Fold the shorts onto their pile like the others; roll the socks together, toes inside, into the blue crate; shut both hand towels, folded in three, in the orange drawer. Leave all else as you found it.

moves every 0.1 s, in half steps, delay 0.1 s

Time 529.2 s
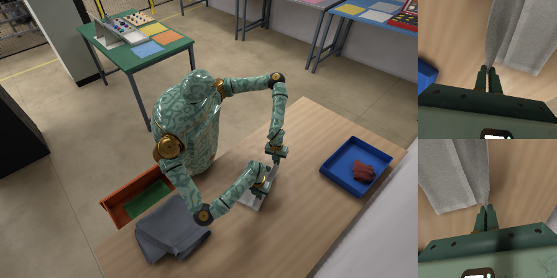C549 R546768384516598491584481449003e480733350 L577766434516598491415518550007e580682504

R446528534496498493500 L442528536495500491500e500498500
R449540532495498491500 L446540534495500491500
R452546530495500491500e460540511 L447548533496500493500
R455546530494500490500e456540516 L451550531495500491500
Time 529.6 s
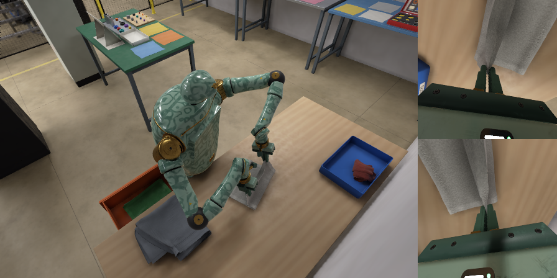C549 R534774392523597487583474451003e474739349 L565772442523596487417527549007e580682505

R457546529493498488500 L452550530494500490500
R463546524494498490500 L459548526492500491500e505558488
R472540519495500491500 L469540518493500492500e505570501
R478530515496500493500 L478532515496500493500e502564503
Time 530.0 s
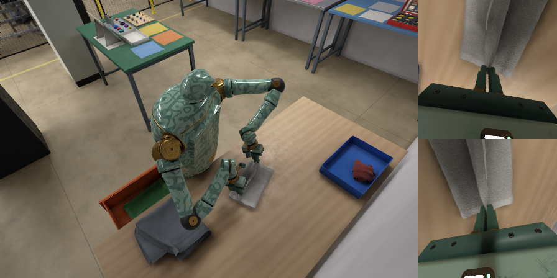C549 R525784397530594483581466453003e465747352 L556783448530594483419534547007e581691501

R485520511496498493500 L485524511497500495500e500536496
R492510507 L491512505498500497500e499516494
R497504502
hold
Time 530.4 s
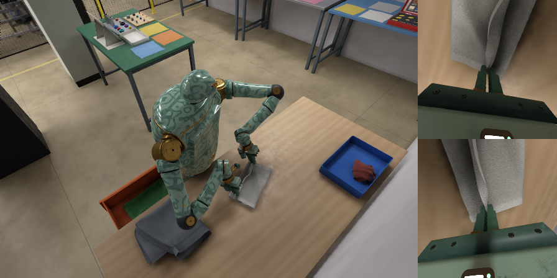C549 R522789400534592481580461454003e461751354 L552788450533592480420539546007e581700501

hold
hold
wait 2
R497500502 L498500501
R495502503499500498500 L497502502499500498500e501518509
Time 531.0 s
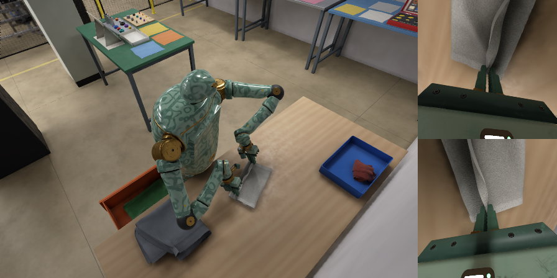C549 R522789400534592481580461454003e461751354 L552788450534592481420539546007e581701501

R495504503 L495504503e501526513
R493504504499500498500 L495504503499500498500e502520511
R493502504 L497502502e500512504
R493502504499500498500 L497502502499500498500
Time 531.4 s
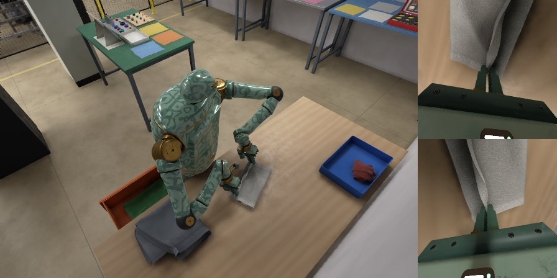C549 R521790400535592480579460454003e460751354 L551789451534592480421540546007e581704503

hold
L499500503499500498500
hold
L498500501
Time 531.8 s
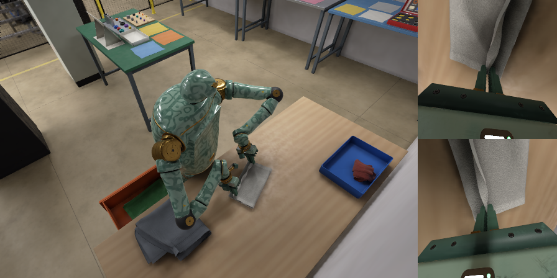C549 R520790401535592480579460454003e459752355 L551789451535591479421541546007e581705503

hold
R500500500500500500510
R500498500501500502505 L500498500502500503500
R500498500503500505504 L500498500504500507510
R498498501506500510500 L498498501506500510500
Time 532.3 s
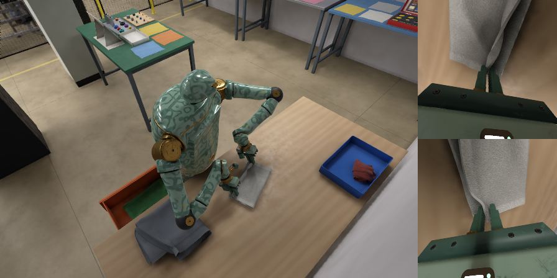C549 R520790401535592480580460454012e460752354 L551789451534592480421540546007e581705503

R495498503509500516500 L497498502509500516513
R490500506511500519503 L490500506511500519500
R484502509513500523500 L483502510513500523500
R473504513514500524500 L474502515514500524500
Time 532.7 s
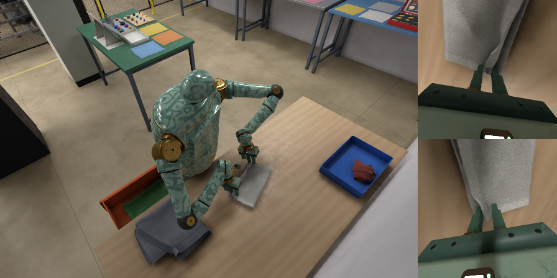C549 R519790401525596486583472452020e462750354 L550789451524596486417528548020e581703505

R466502517514500524500 L467502519514500524500
R462500522509500520500 L464500521511500519500
R464498521506500515500 L464498521508500514500
R467494519506500510500 L468496521506500510500
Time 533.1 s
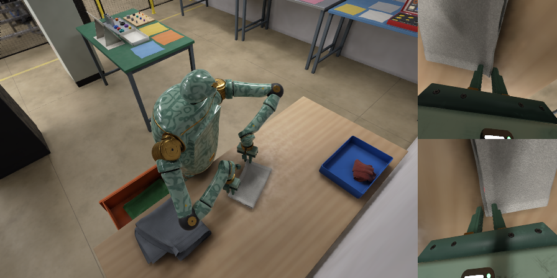C549 R513790405508600495586491450020e464748352 L544790455508600495414509550020e581701506

R474490515505500509505 L473490518504500507505
R483478510503500505500e509490495 L481476511503500505500
R488464507502500503503e516480491 L490462506502500503504
R491456505e524470486 L493456504502500503500
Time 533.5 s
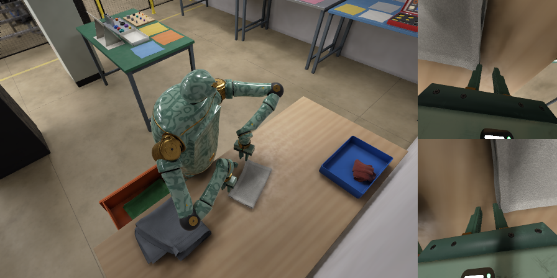C549 R507788408502600499587497450025e465746351 L538787459502600498414503550025e582700506

R494456501502500503500e526466485 L495456503502502503503
R497466499 L498468501501510502500
R497476499 L503480501500520500500
R496482498 L508488498498528501500
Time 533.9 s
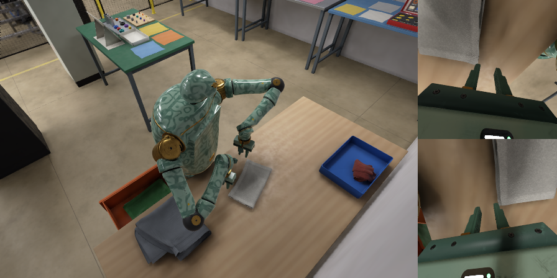C549 R506779409501600500587500450028e470740348 L537779459500600499415500553032e581693508

R497486495500500500497 L512492497498534501505
R497488495 L519494496497536499500
R494488494 L523494496496536500500
R496490493 L526494497496534500500
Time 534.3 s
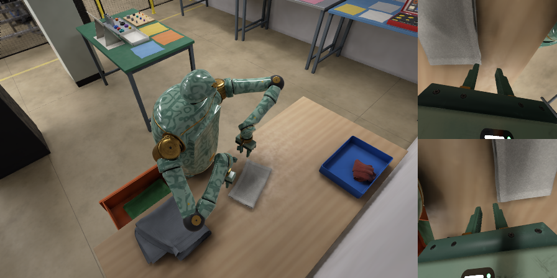C549 R505776408500600500587500450025e470737347 L540777458500600498430501572037e582692511

R496492493500500500497 L528496496497534499505
R495492491 L528496493497536499500
R495492491 L529496490498536501500
R496494493 L526498490497536499500
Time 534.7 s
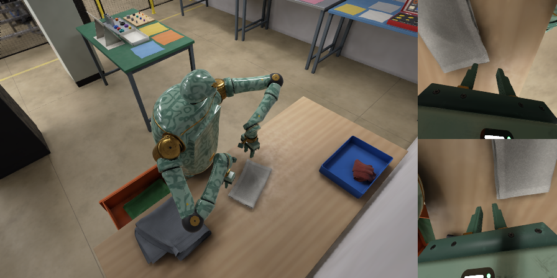C549 R505774406501600500587500450022e469735345 L546776457498600496451503587042e582692516

R496494493498500501497 L525498491496536500504
R494494494 L522498490496536500500
R494494494 L521500488497534499500
R496496493 L518504487496534498500
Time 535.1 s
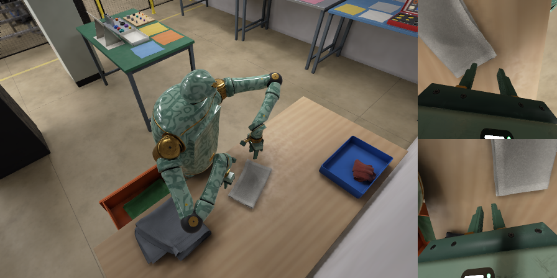C549 R504773405500600500587500450019e469733344 L551775455496600494476505597046e582694519

R497496495500500500497 L517506486496536498500
R495496496 L515510487496536498500
R497496495 L516514488495534499504
R497496495 L517516486495534499500
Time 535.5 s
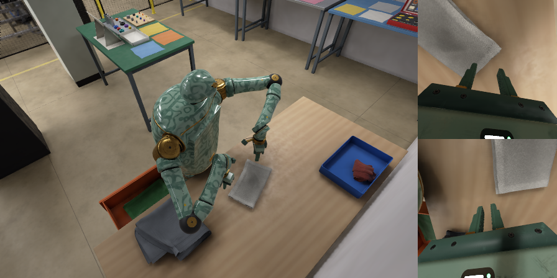C549 R503772403500600500587500450016e467732343 L555777452496600493503508600046e582696519

R497496495500500500497 L517518486496534498500
R495496496 L516520484496534498500
R495496496 L516522484495534499500
R498498497 L514522488495530499500
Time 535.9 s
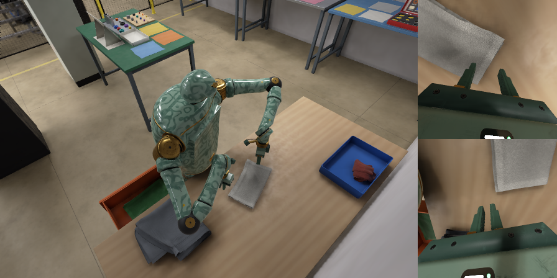C549 R502771402500600500587500450013e466732342 L559781449495599491528510595050e582700519

R498498497 L512518489496526498500
R496500498 L508514491497520499500
L505510493497514499500
L502506496499508498500
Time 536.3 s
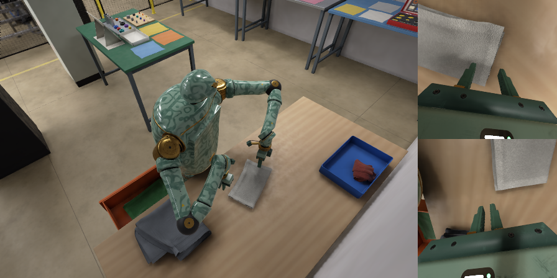C549 R502771401500600500587500450013e465731342 L562785446494599489547513587050e582704518

hold
L500498500500500500500
L498498501
R500498500
hold
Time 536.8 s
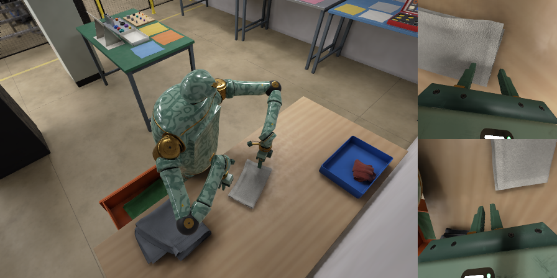C549 R502771401500600500587500450013e465731342 L562786445494599489550513586050e582705517

L500500500
L498504501
L497510499
L495514499
L494518497
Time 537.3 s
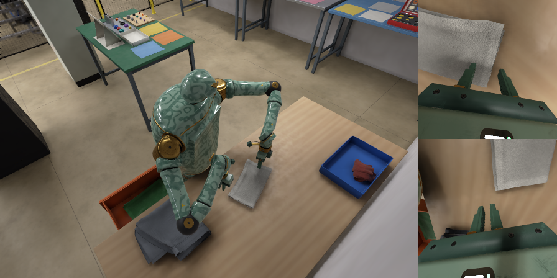C549 R502771401500600500587500450013e465731342 L562787445494599489550513586050e581706517

L494520497
L495520499
L495518499
L495514499
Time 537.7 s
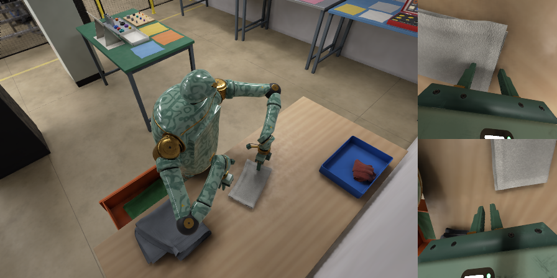C549 R502771401500600500587500450013e465731342 L561791445494599489550513586050e581709516

L496510498
L497508499500500500503
L498504501500500500503
hold
